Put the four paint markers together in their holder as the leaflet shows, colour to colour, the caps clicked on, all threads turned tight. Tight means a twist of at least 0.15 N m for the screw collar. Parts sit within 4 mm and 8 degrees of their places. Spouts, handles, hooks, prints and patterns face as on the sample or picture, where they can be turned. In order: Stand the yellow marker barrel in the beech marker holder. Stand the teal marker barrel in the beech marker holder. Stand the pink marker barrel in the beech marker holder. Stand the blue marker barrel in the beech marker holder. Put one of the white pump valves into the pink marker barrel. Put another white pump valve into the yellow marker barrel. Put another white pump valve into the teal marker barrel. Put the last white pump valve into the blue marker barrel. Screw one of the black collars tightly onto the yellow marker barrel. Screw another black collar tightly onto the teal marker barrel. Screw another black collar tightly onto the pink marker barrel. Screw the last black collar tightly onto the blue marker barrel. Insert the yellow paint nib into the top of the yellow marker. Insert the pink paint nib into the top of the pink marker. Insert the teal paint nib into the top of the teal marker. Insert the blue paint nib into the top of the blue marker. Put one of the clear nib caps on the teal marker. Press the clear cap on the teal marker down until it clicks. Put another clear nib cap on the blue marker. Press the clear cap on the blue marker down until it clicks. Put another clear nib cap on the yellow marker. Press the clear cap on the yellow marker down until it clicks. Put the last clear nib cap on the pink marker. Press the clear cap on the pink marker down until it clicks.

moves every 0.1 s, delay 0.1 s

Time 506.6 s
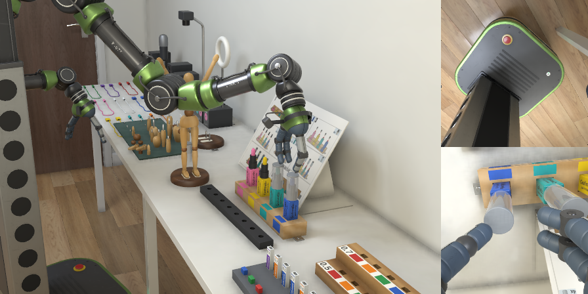C520 R546627571498600505462495592040t500471646i512528647m488528646e462594614 L373668735499600500596500471126t500575645i512426647m488426647e287601689

R496508506
R498510503
R499512501
R499513500
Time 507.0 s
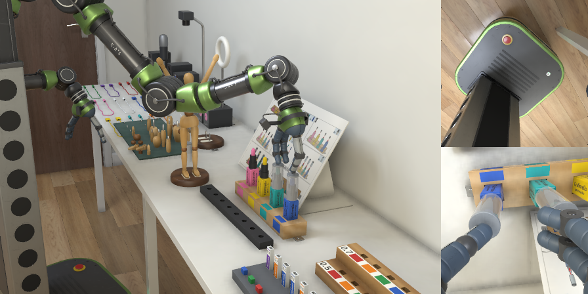C520 R545630574497600505462495592040t500471646i512528647m488528646e461596615 L373668735499600500596500471126t500575645i512426647m488426647e287601689

R498515501501501500500t500499500
R498519501
R498521501t500497501
R498524501t500496502
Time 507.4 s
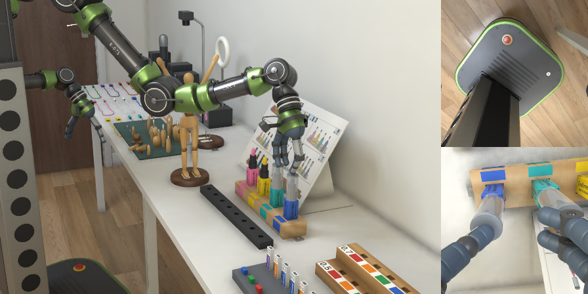C520 R545631574499600503463497593037t500474644i512528647m488528646e460596615 L372668735500600500596500471126t500575645i512426647m488426647e287601689

R498527502t500495503
R498527503t500493504
R498526503t500492504
R498521503t500491504
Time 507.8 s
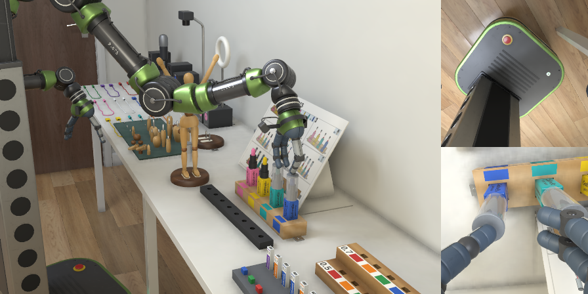C520 R545631573501600501463499593036t500475643i512528647m488528646e460596616 L372668735500600500596500471126t500575645i512426647m488426647e287601689

R498514502t500490505
R498507502t500490505
R498501502 L502499499
R499496501t500491503
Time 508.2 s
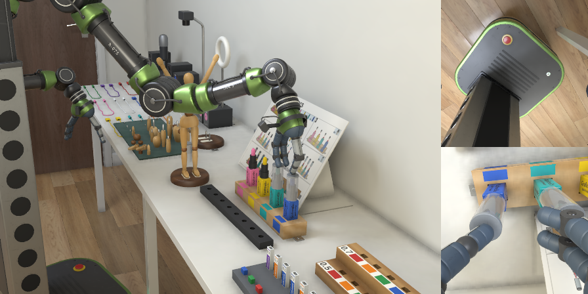C520 R545631574500600502463498593039t500472645i512528647m488528646e460596616 L372668735500600500596500471126t500575645i512426647m488426647e287601689

R499492500
R499492499
Rt500498500
Rt500505498
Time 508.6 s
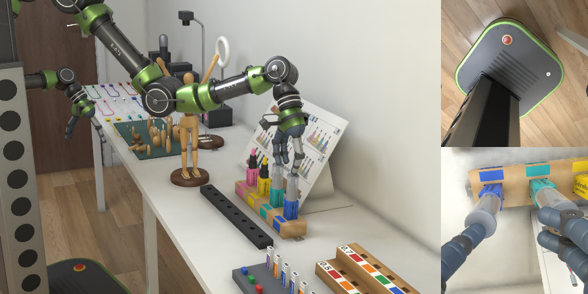C520 R545629574498600505463495593047t500464648i512528647m488528646e461596615 L373668735499600500596501471126t500575645i512426647m488426647e287601689

Rt500507498
hold
Rt500503499
R500495501t500499499i500502499m500503500
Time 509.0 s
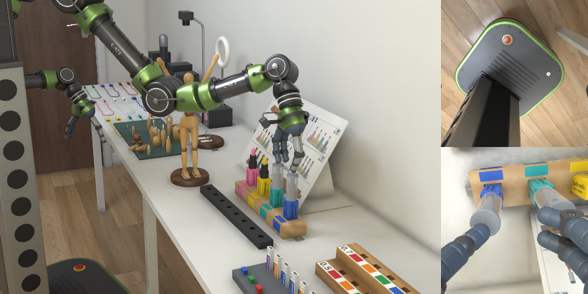C520 R545628574498600505463494593041t500470646i512528647m488528646e461595615 L373668735500600500596500471126t500575645i512426647m488426647e287601689

R502486502501499500500i500502500
R506474506504498502500t500498500i500502500
R512462510507496504500
R518453517509494506500
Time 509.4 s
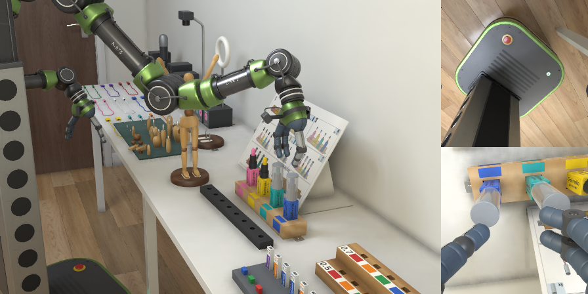C520 R546624575497600508462492592044t500469645i512530647m488530646e463594614 L373668735500600500596500471126t500575645i512426647m488426647e287601689

R523446525510493508500
R526443533509493509500
R526443541506493509500
R525446547503492507500
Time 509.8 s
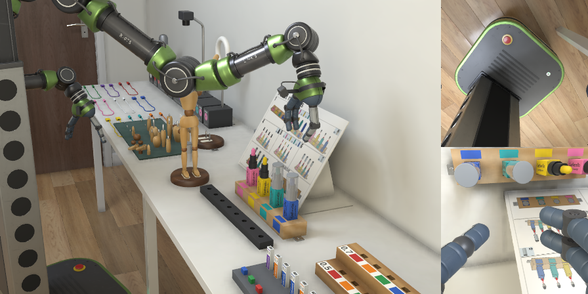C520 R554607583487598517457479588045t500469646i512530647m488530646e474581613 L373668735500600500596500471126t500575645i512426647m488426647e287601689

R522449552501492506500
R518451556499492504500
R515453559498492503500
R512455561497492502500
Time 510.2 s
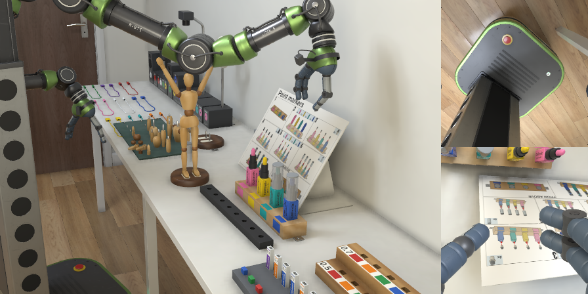C520 R561591600479596517451475583045t500469646i512530647m488530646e484566619 L373668735499600500596500471126t500575645i512426647m488426647e287601689

R510457562497491501500
R508458564496491501500
R505460565496491501500
R502461566496491501500
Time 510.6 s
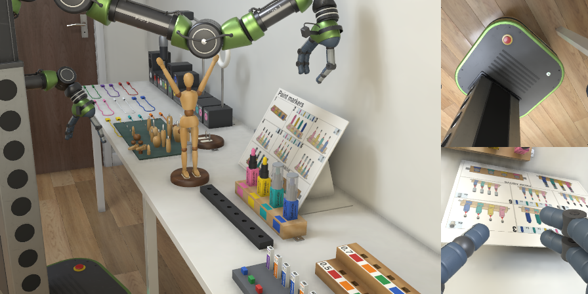C520 R565576622476597509442478578045t500469646i512530647m488530646e491555633 L373668735499600500596501471126t500575645i512426647m488426647e287601689

R500463567496491500500
R497465568496491499500
R494468570495490498500
R490472571494490498500
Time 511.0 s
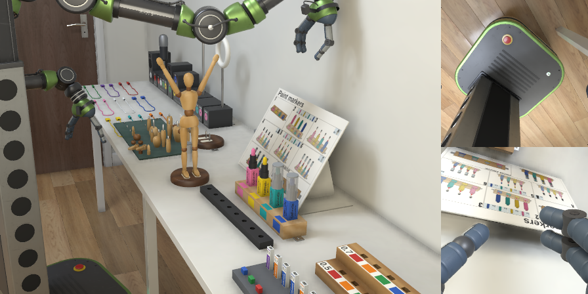C520 R566566641475597503435481574045t500469646i512530647m488530646e492549643 L373668735499600500596501471126t500575645i512426647m488426647e287601689

R487478572493489497500
R483487573493489496500
R479497573492489496500
R476510570493489496500
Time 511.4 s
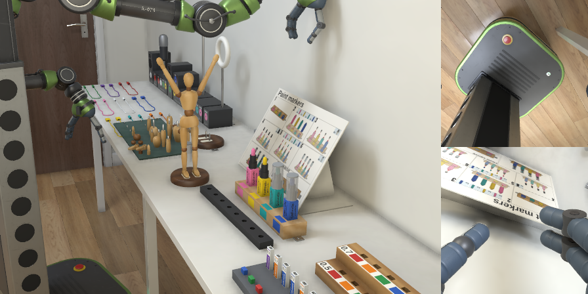C520 R562560664479597493426489566045t500469646i512530647m488530646e490547658 L373668735499600500596501471126t500575645i512426647m488426647e287601689

R475522566495489497500
R476534561498488497500
R477543556501487497500
R479549551502487497500
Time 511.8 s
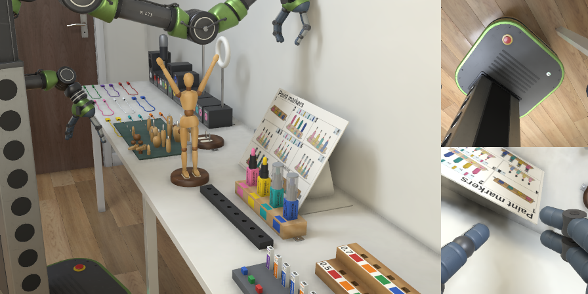C520 R555569688485598485417496555045t500469646i512530647m488530646e481558674 L373668735500600500596500471126t500575645i512426647m488426647e287601689

R481554547503487498500
R483557545503487499500
R485559543503486500500
R485560542503486500500
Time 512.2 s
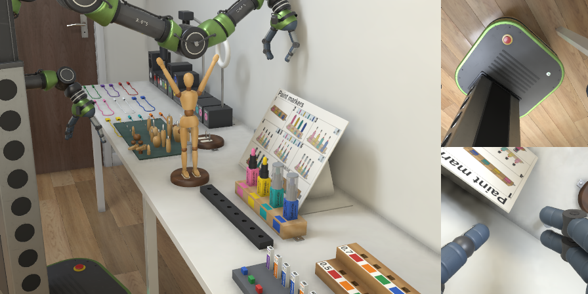C520 R550584701488598486410496544045t500469646i512530647m488530646e475567678 L373668735500600500596500471126t500575645i512426647m488426647e287601689

R486562540503486500500
R486563538504486500500
R485563536505485499500
R484564533506484498500
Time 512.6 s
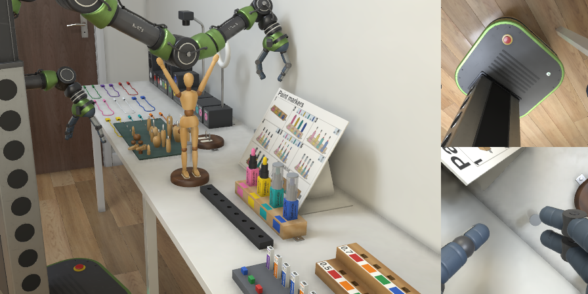C520 R546605714490599487404494529045t500469646i512530647m488530646e468575681 L373668735500600500596500471126t500575645i512426647m488426647e287601689

R484565532507484497500
R485566530508484498500
R487567528508484499500
R489565525508484499500
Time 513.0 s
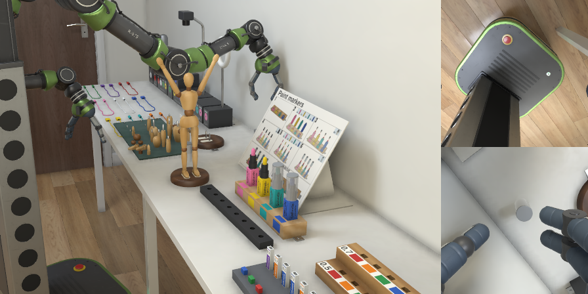C520 R541629726494600493401495509045t500469646i512530647m488530646e459586680 L373668735500600500596500471126t500575645i512426647m488426647e287601689

R492561520507486499500
R494550515506489500500
R497539508504493500500
R498525504
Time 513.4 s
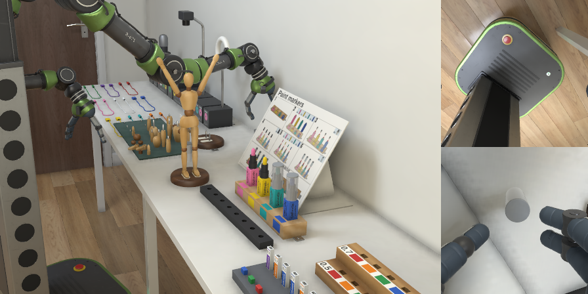C520 R539645732495600499400495495045t500469646i512530647m488530646e456589679 L373668735500600500596500471126t500575645i512426647m488426647e287601689

R499514500
hold
hold
hold
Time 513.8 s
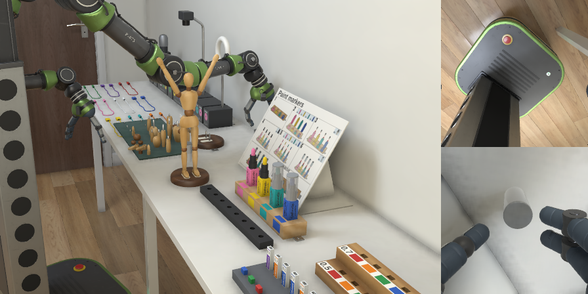C520 R539650732495600500400495493045t500469646i512530647m488530646e456590678 L373668735500600500596500471126t500575645i512426647m488426647e287601689

hold
hold
hold
R500499499
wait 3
R498500499
R497502499
R497504498
R497505498
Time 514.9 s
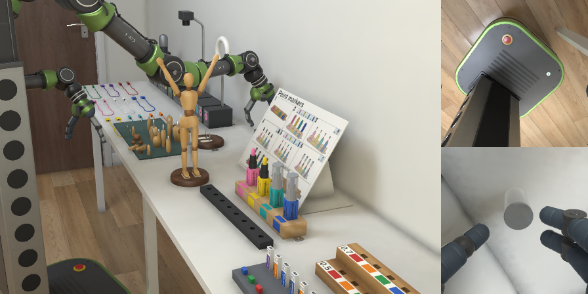C520 R539651732495600500400495494045t500469646i512530647m488530646e456590678 L373668735500600500596500471126t500575645i512426647m488426647e287601689

R498506498
R498507499
R499508499
R499509499
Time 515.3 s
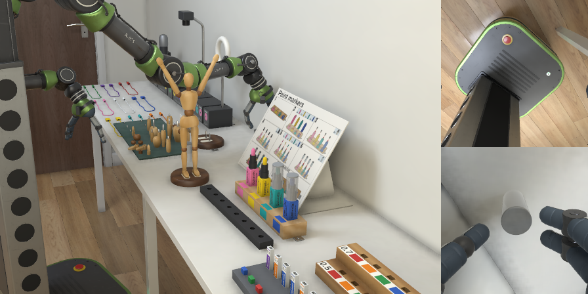C520 R538653732495600500400495493045t500469646i512530647m488530646e455590678 L373668735500600500596500471126t500575645i512426647m488426647e287601689

R499511500
R499513500
R499513500
R499512499
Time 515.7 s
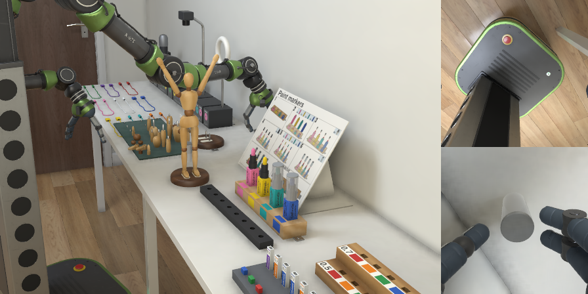C520 R538657732495600500400495494045t500469646i512530647m488530646e456590678 L373668735500600500596500471126t500575645i512426647m488426647e287601689

R499509499
R499507499
hold
hold
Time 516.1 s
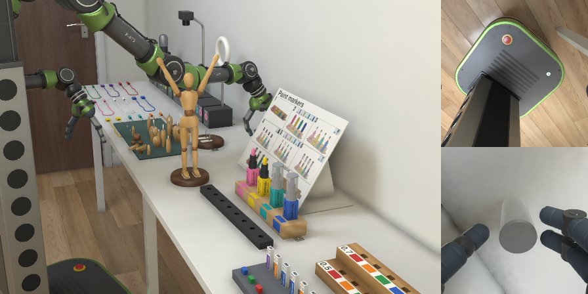C520 R538660732495600500400495494045t500469646i512530647m488530646e456589678 L373668735500600500596500471126t500575645i512426647m488426647e287601689

hold
hold
Rt500509500i500491500m500492500
Rt500512500i500488500m500489500
Rt500512500i500488500m500489500
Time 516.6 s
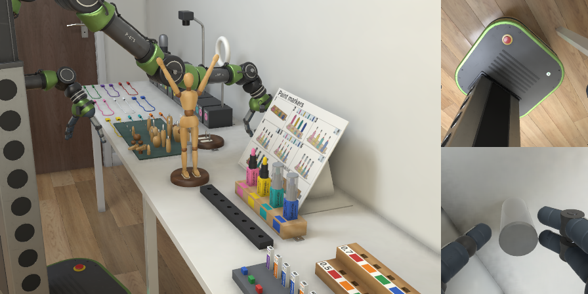C520 R538661732495600500400495494036t500473646i512526647m488527646e456589679 L373668735500600500596500471126t500575645i512426647m488426647e287601689

Rt500505500i500494500m500496500
Ri500499499m500501500
Rt500504498i500497498m500498499
Rt500507497i500494498m500495498
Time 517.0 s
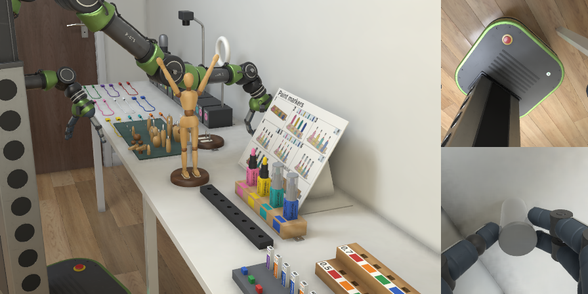C520 R538661732495600500400495494025t500479646i512520647m488522647e456589678 L373668735500600500596500471126t500575645i512426647m488426647e287601689

Rm500495499
hold
hold
R499492500499500500500m500495499
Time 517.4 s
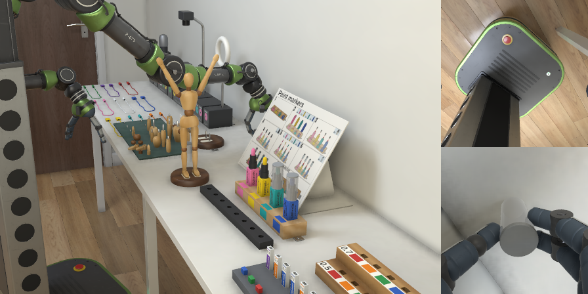C520 R538661732495600500400495494023t500481645i512520647m488521646e456589678 L373668735500600500596500471126t500575645i512426647m488426647e287601689

R498483501
R497470503498502501500
R494460505496504501500
R491449508495506502500i500494498
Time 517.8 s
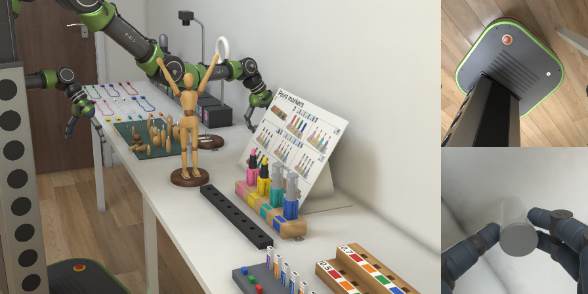C520 R538655732494600498400494495023t500481645i512520647m488521646e456590679 L373668735500600500596500471126t500575645i512426647m488426647e287601689

R488441510493507502500t500506498
R487435511493508503500t500507498i500493498m500494498
R485433512492508504500
R486433513492509504500
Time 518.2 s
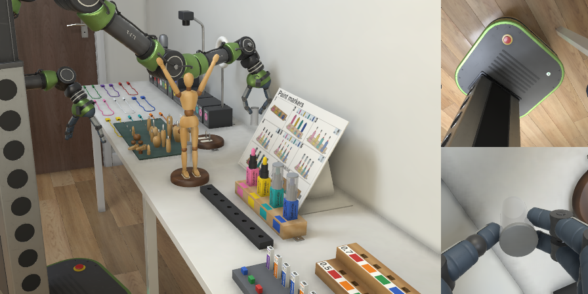C520 R534637736492599492400492503022t500481645i512519646m488521646e456586683 L373668735500600500596500471126t500575645i512426647m488426647e287601689

R485433513492509505500
R486433513491509505500
R486433512491508506500
R486434512490508506500
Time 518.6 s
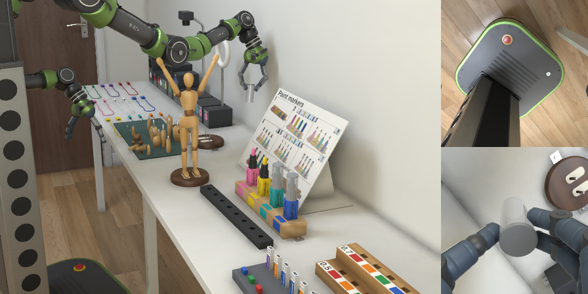C520 R530615740486598484402488514022t500481645i512519646m488520646e459576691 L373668735500600500596500471126t500575645i512426647m488426647e287601689

R486435511490507506500
R487441510490507506500
R488449508491506506500
R491461505493504505500
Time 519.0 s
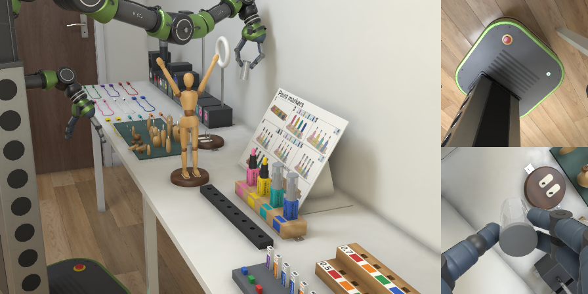C520 R526595743478594475404483523022t500481645i512519646m488520646e462559699 L373668735500600500596500471126t500575645i512426647m488426647e287601689

R493472503495503504500
R495483501
hold
hold
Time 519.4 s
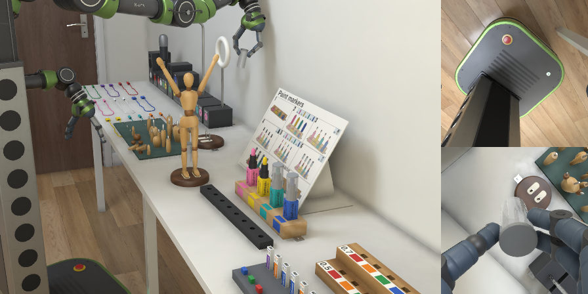C520 R524586745473592471406480527022t500481645i512519646m488520646e464545703 L373668735500600500596500471126t500575645i512426647m488426647e287601689

hold
hold
B500497497
B498486488
B495471475
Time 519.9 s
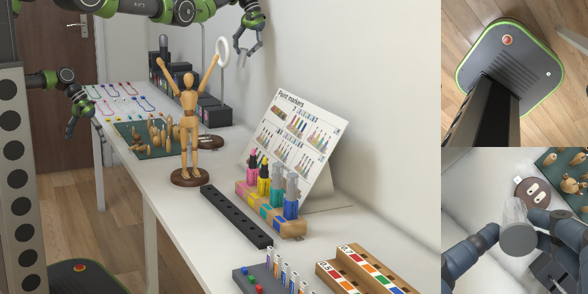C520 R524586744472592471406481528022t500481645i512519646m488520646e464545703 L373668734500600500595500470126t500575645i512426647m488426647e287601689

R502500493500500500500 B492457463
B489447454
B488441448
B487440447
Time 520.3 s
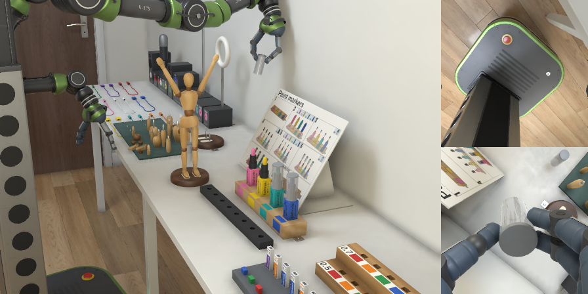C520 R543586699469591474410481540022t500481645i512519646m488520646e478546667 L392668711499600500591500458126t500575645i512426647m488426647e300601678

B488444450
B490452457
B493464466
B496477479
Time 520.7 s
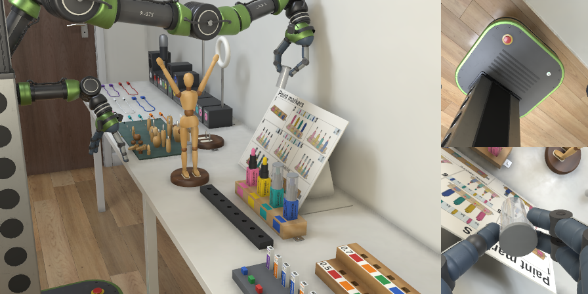C520 R554586659466592479416480550022t500481645i512519646m488520646e484546638 L405668687499600501585501448126t500575645i512426647m488426647e309601666

R498499505
hold
hold
hold
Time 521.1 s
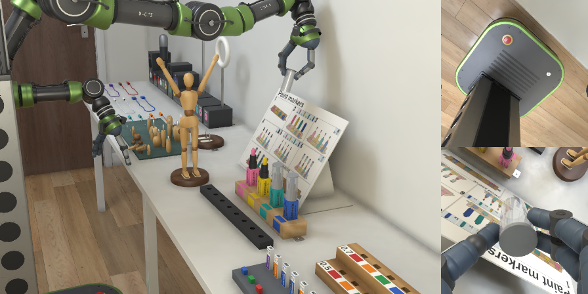C520 R555586652466592479417481552022t500481645i512519646m488520646e486545628 L407668684499600500584500446126t500575645i512426647m488426647e313601662

hold
hold
hold
hold
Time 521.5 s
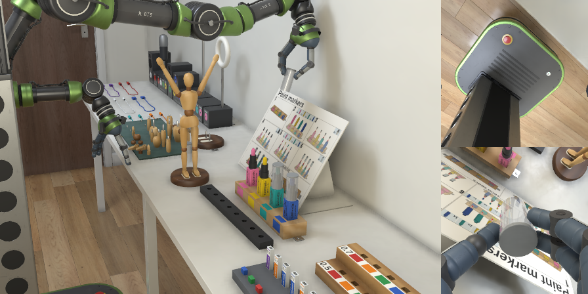C520 R555586651466592479417481552022t500481645i512519646m488520646e486545629 L407668684500600500584500446126t500575645i512426647m488426647e312601663

hold
R496502494501500499500
R494505486503499498500
R490510473505499496500
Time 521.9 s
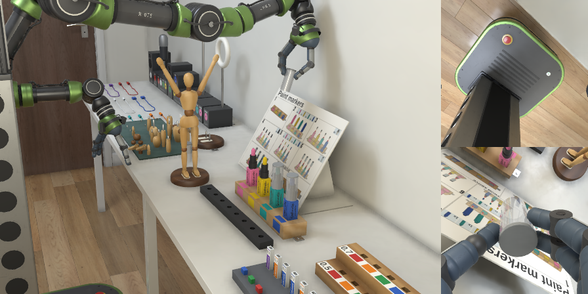C520 R555586651466592479417481552022t500481645i512519646m488520646e486546628 L407668684500600500584500446126t500575645i512426647m488426647e312601663

R486514464506498494500
R481518454508497492500
R477521448508495491500
R474523444509495490500
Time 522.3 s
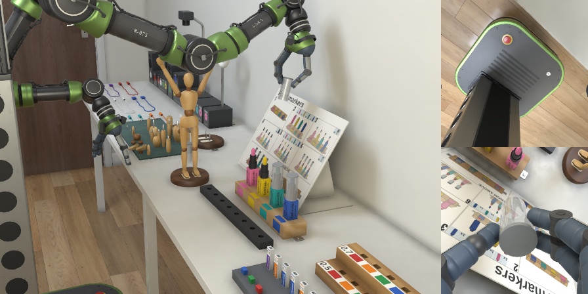C520 R551591640473595486414483549022t500481645i512519646m488520646e482567621 L407668684500600500584500446126t500575645i512426647m488426647e312601663

R472524442508495491500
R472526442508495491500
R473528444507494492500
R474531447507494493500
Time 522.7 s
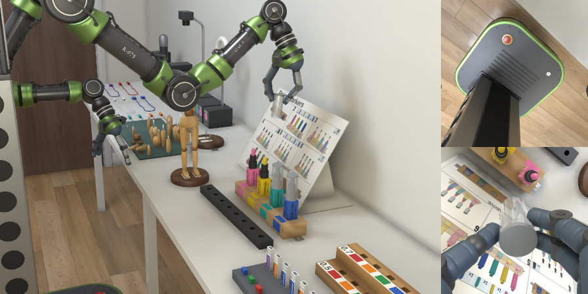C520 R542601620486599495410489541022t500481645i512519646m488520646e468594604 L407668684500600500584500446126t500575645i512426647m488426647e312601663

R476533451507494493500
R479535460506495494500
R484535470505496495500
R490530483
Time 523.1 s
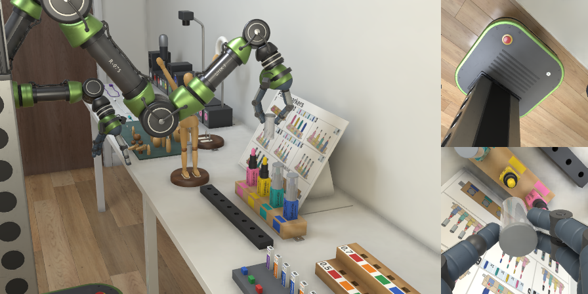C520 R535611607492600500407493536022t500481645i512519646m488520646e458604595 L407668683500600500584500446126t500575645i512426647m488426647e312601663

R495524492
R498514498
hold
hold
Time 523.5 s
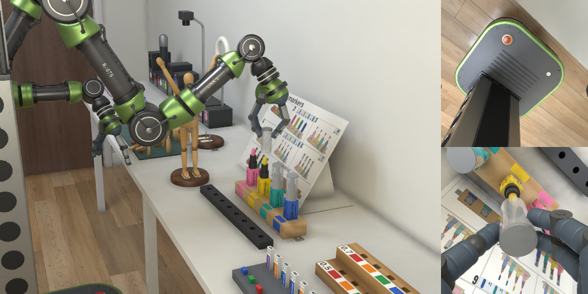C520 R534618604494600502406494534022t500481645i512519646m488520646e451609592 L407668684500600500584500446126t500575645i512426647m488426647e313601663

hold
hold
R498501499
R498502498
R497504498
